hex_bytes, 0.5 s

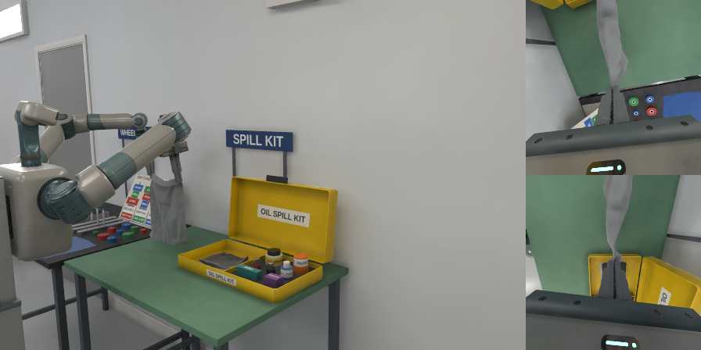R -383 326 1923, 12 99 10, 73 -16 66, 1. L -558 323 2116, 12 99 11, -73 16 -66, 2. Base. Camera 697, 0 16 99, 100 1 0

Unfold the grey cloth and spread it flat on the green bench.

84CACB87F770817709FFF7AB61F84F8817D2715FFF800800800
